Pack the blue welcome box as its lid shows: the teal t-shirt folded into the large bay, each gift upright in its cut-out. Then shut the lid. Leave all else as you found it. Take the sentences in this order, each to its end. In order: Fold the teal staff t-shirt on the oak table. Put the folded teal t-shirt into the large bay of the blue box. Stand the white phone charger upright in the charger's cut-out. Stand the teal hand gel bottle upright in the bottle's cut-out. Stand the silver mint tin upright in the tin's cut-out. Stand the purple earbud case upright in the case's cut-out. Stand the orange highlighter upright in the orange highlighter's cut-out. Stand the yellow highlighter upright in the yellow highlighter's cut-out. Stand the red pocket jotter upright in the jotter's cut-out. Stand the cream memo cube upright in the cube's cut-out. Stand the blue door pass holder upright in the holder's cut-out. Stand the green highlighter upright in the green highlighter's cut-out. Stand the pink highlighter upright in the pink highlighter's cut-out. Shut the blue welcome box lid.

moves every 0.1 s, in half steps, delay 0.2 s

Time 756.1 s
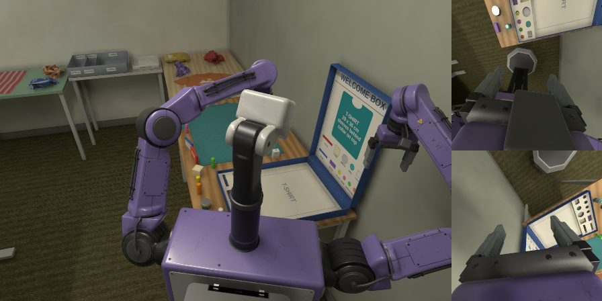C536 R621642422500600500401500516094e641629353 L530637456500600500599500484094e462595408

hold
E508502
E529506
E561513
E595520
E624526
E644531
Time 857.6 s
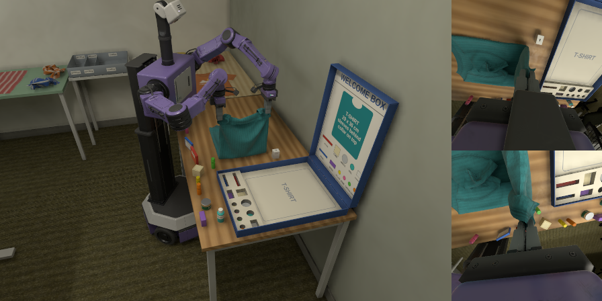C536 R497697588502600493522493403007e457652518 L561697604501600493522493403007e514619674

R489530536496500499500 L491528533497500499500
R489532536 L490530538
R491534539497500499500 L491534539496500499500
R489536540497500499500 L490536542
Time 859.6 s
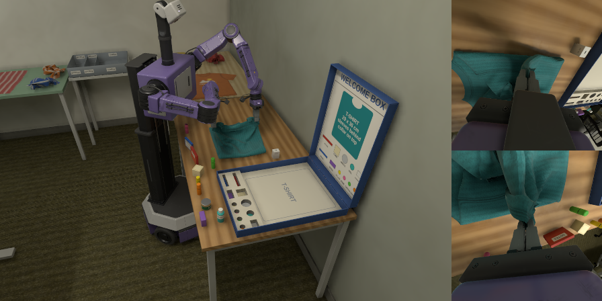C536 R488733627506596474521474406007e485669558 L551733643506596474521473406007e517622709

Le501506508
R499500498
hold
hold
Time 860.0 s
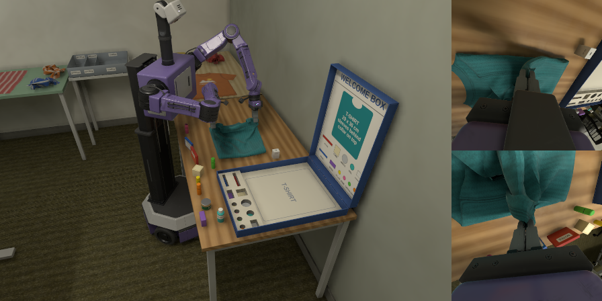C536 R487735628507596473521472406007e485669560 L551735644506596473522472406007e517623711

hold
hold
R496516512498500501500 L497514514497500499500
R492532526496500499500 L493530528
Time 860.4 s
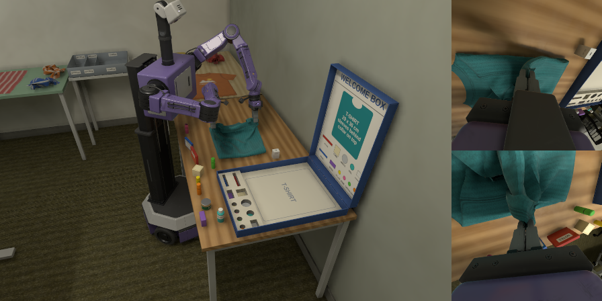C536 R488735628507596473521472406007e485669560 L551735644506596473522472406007e517624711

R490542538 L491544539496500499500
R491542539495500498500 L493544539495500498500
R492540537496500499500 L491542535493500498500
R493540532496500499500 L491538533
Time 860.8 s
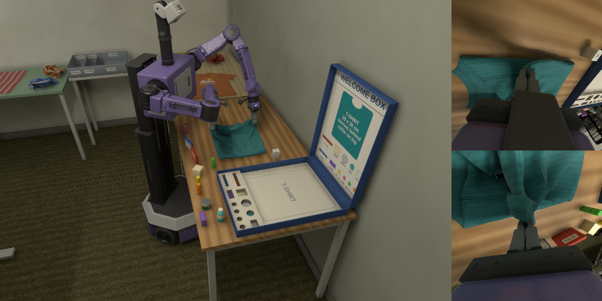C536 R486741634507595471521470407007e486673567 L550742650507595471522470407007e518626714

R492536531496500499500 L492536531496500499500
R493534528 L494532530
R494530525497498499500 L494530525497500499500
R495526523 L494526524497500499500
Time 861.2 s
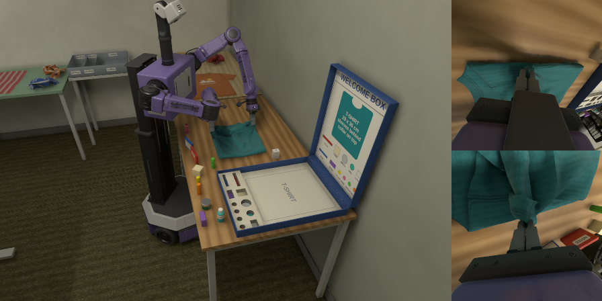C536 R485748639507595468521467408007e486677575 L548748656507595468522467408007e518629717

R494522519497500499500 L496522518
R495518517 L497518516497500499500
R497512510 L497512510
hold
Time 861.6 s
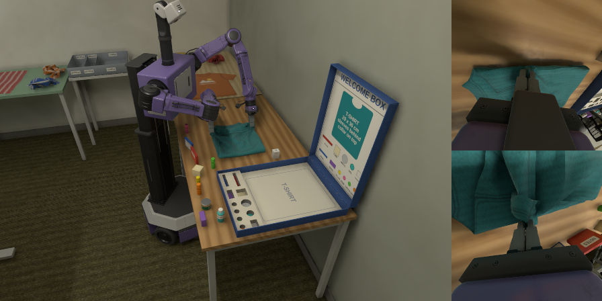C536 R484752643507594467521466408007e485679580 L548752659508594467521466408007e519632718

R500500500
hold
hold
hold
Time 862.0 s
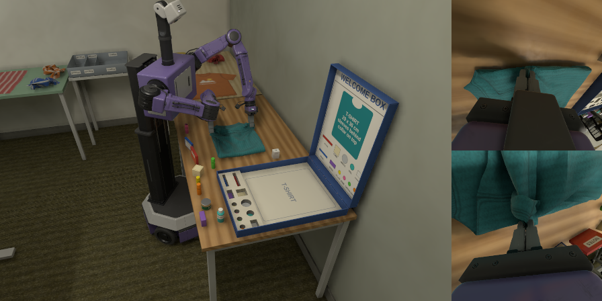C536 R484753644507594467521466408007e485680581 L547753660508594467521466408007e519632719

R499500503502500499500 L499500504
R498500505 L500500506503500501500
R497500510504500501500 L499498509505500502500
R498498511507500502500 L498498511507500502500e499496498
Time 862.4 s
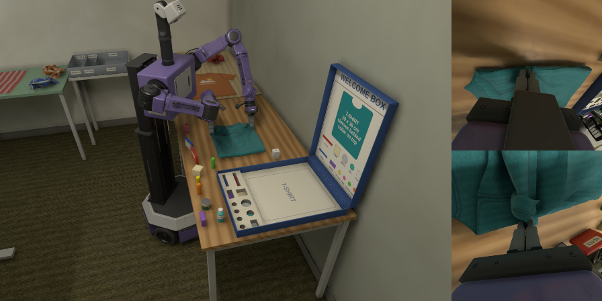C536 R484753644508594468521467408007e485680581 L547753660508594467521466408007e519632719

R497498514510500503500 L496498512509500501500e499492496
R497500514510500503500 L495500515510500503500e501492491
R495502515510498503500 L497500514510500503500e502490487
R497504514510500503500 L498504513510500503500e503492484
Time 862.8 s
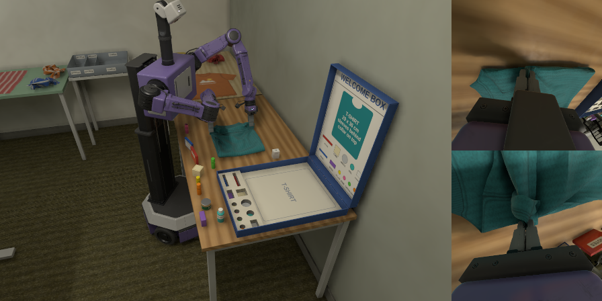C536 R483753646506596472521471407007e484681580 L547753662507596472522471407007e518631718

R496508512510500503500 L498508511511502500500e504496482
R498512511511500500500 L497512510511502502500e507498478
R499512509509500501500 L497512510510500503500
R498510507509500501500 L498510507507500502500
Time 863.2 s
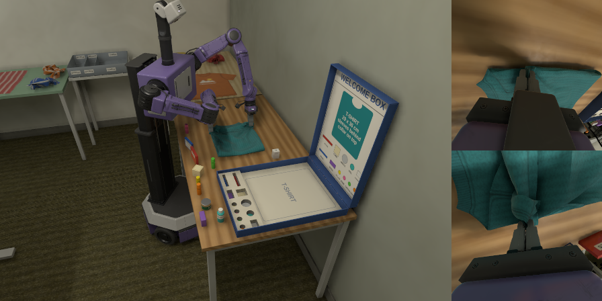C536 R483754649505597478522477405007e483684579 L546754665505597478522477405007e519630715

R498508505507500502500 L498510507507500502500
R498506505507500502500 L498508505
R499504504 L499504504504500501500
hold
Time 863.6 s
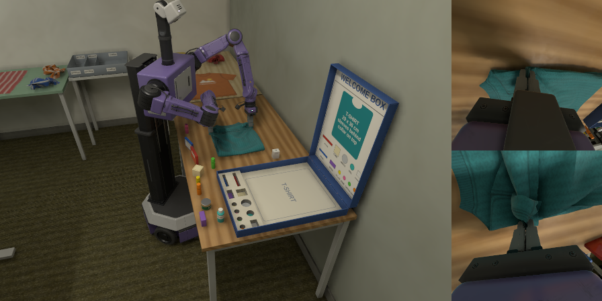C536 R482756650504598482522482404007e483686577 L546756666504598482522482404007e520630713

hold
L500500500
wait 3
R498500505500500500513 L498500505500500500513
R497498510500500500529 L497498510500500500529
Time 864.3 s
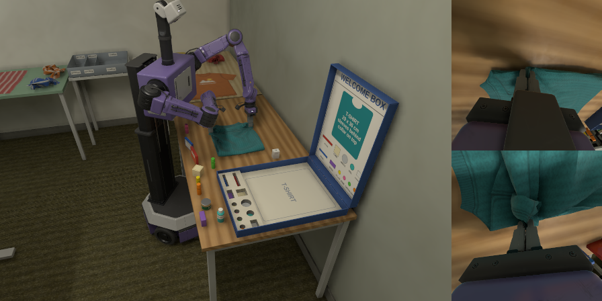C536 R482756650504599483522483404007e482687577 L546756666504598483522483404007e520630711

R496494512 L496494512
R498488511 L498488511
R497474510e503494508 L497474510
R498458507 L497458510
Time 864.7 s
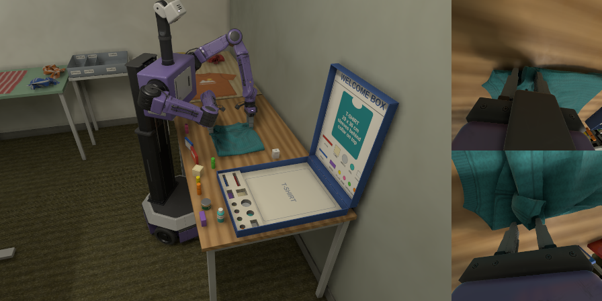C536 R482756652504599483522483404036e483686578 L546756668504598483522482404036e519629713

R498438505 L498438505
R501424502500500500503 L498424501500500500503
R500414494 L502414493e458460536
R502412489 L502412489e459466534
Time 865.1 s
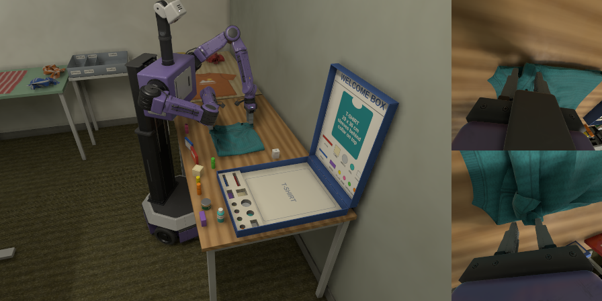C536 R482747653504599483522483404037e484682579 L545748669504598483522482404036e514623718

R502438489 L502438489
R502468493 L502470493
hold
L502500499
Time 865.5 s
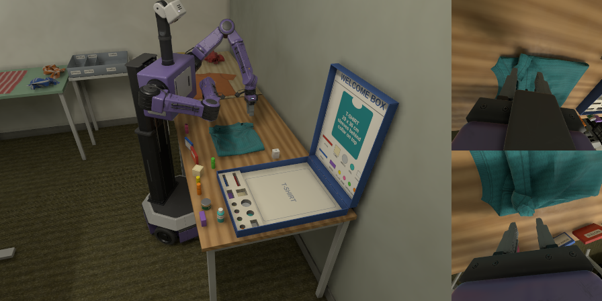C536 R482734651504599484522483404039e486675577 L546734668504598483522482404039e509618723

hold
hold
hold
L499500498
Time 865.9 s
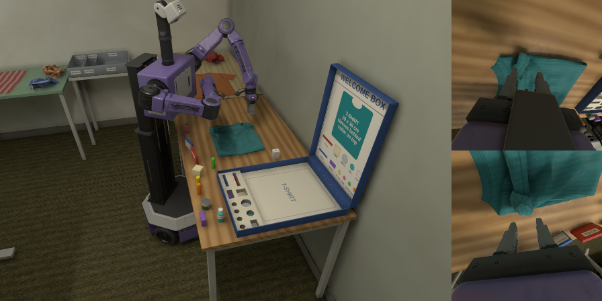C536 R482734651504599483522483404039e486675577 L546734668504598483522483404039e509618722

L500498487496498501500
L500494470490494501500e502500495
L502490446481488500500e505498490
L503484425472484499500e507498483
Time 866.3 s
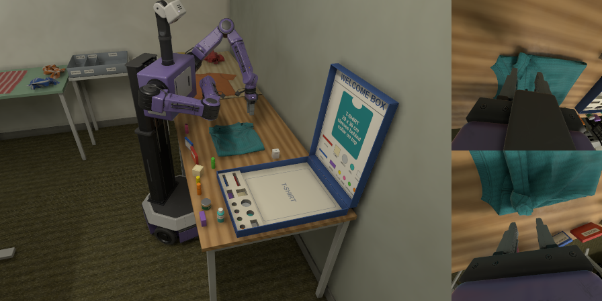C536 R482734651504599483522483404039e486675577 L546734666504598482523482404039e509619722

L505476402462478501500e510498480
L511468383456472501500e513500476
L520458372449464499500e515502471
L527448363446458498500e516502469
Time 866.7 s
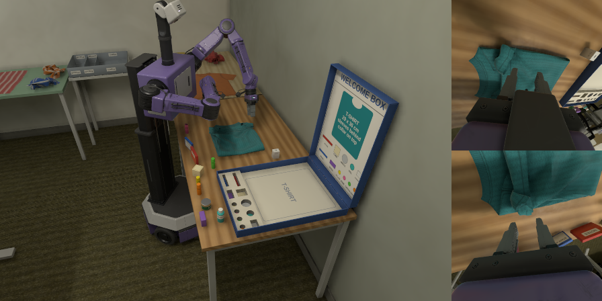C536 R482734651504599483522483404039e486675577 L546731655506595468531468410039e510618720

L538440363442450498500
L547436371442442498500e518506462
L554436385444434499500e519508457
L560440406451426499500e517508453
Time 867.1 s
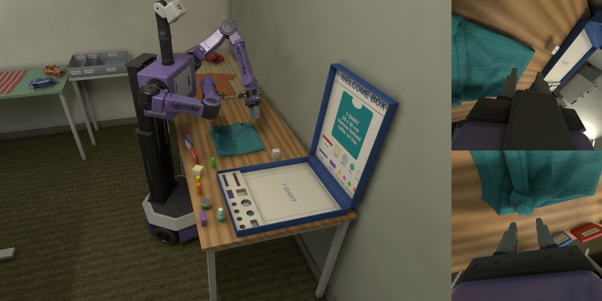C536 R482734651504599483522483404039e486675577 L552722629520578441553440439039e514618712

L563450433458418500500e519512453
L559466462465412502500e519516451
L555484493475406507500e519518451
L551502524483398512500e519524453
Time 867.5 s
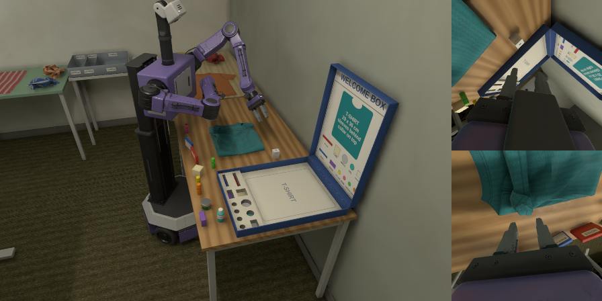C536 R482734651504599483522483404039e486675577 L562712613549559436570429488039e517620703

R500500500 L549518553491390522500e522530456
L541534572496388531500e523536464
L527544582502394540500e523540470
L505550579502402548500e520542478
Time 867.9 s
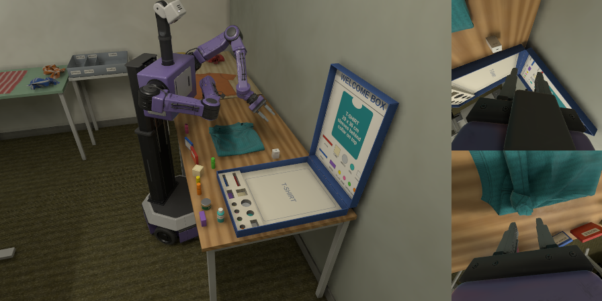C536 R482734651504599483522483404039e486675577 L572712617574560470567437539039e520625695

L479548567502410552500e519542482
L458542549501418555500e516540486
L444532533499426556500e515536488
L438522518496434554500e512534492
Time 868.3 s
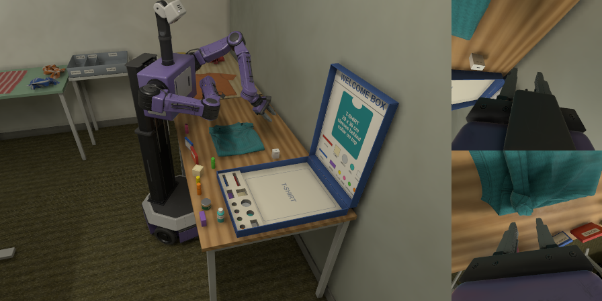C536 R482734651504599483522483404039e486675577 L572721630559580512549454574039e524632692

L442508504494442549500e511530494
L449498495494450543500
L459492491493460534500
L469494492495472523500
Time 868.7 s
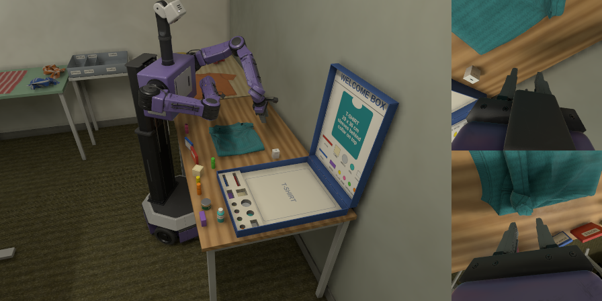C536 R482734651504599483522483404039e486675577 L562724633522594526528468591039e526637691

L483496495496484512500
hold
hold
hold
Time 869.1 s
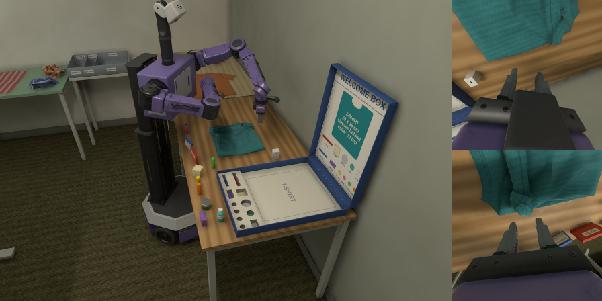C536 R482734651504599483522483404039e486675577 L557723632505597525516474595039e526639691

R505496496504504501500
R512490492511508500500
R521486486517516500500
R526482482522520501500
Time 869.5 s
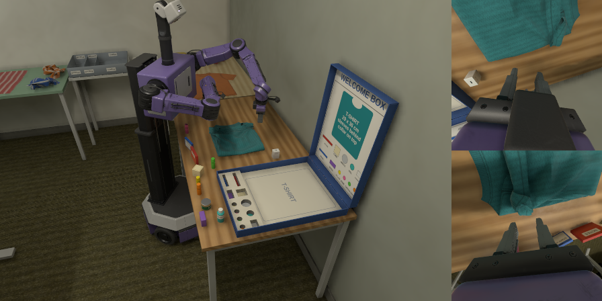C536 R483733651503599486520485403039e486676575 L557723632504597525516475595039e526639691

R529478481526524501500
R531476480530524500500
R533474480530526500500
R533474480530526500500
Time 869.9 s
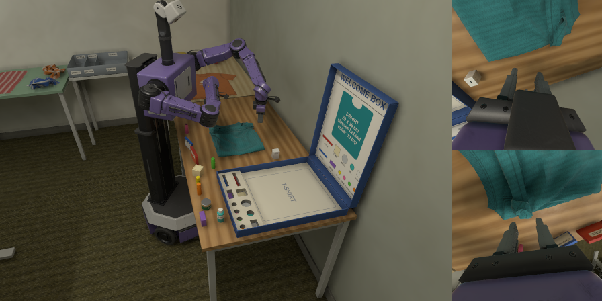C536 R488729648502600501506501400039e483680564 L557723632504597525516475595039e526639691

R533474480528526501500
R531478480526524501500
R526480482522520501500
R521484486517516500500
